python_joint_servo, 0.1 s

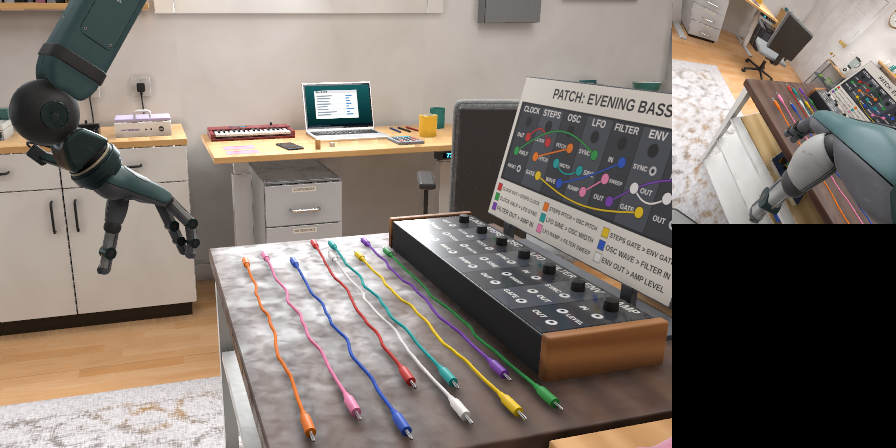R joints 0 72 143 -72 0, 334 17 892, 0 0 -100, 100 0 0, 96, tips 15 -12 123, 21 106 124, 4 106 125. Torso joints 853. Camera -10 -821 1188, 61 75 -28, 77 -63 -1
arm.servo_j([-0.007, 1.262, 2.493, -1.259, 0.005])
arm.gripper.move(0.096)
arm.move_thumb(0.015, -0.012, 0.123)
arm.move_index(0.021, 0.106, 0.124)
arm.move_middle(0.004, 0.106, 0.125)
torso.move(0.853)

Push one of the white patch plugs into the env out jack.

arm.servo_j([-0.007, 1.239, 2.511, -1.255, 0.006])
torso.move(0.829)
